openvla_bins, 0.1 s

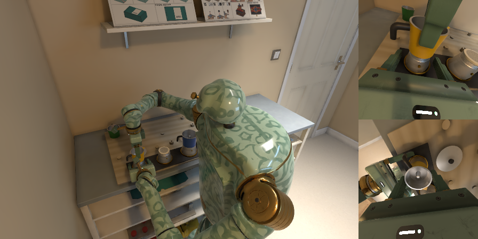R -203 153 981, 0 84 54, -31 -51 80, 64. L -199 220 1010, -34 -20 92, 93 -20 30, 82. Base. Camera 1637, 0 -85 -53

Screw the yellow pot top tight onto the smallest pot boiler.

128 130 129 128 128 128 125 127 127 129 128 128 128 189 128 128 128
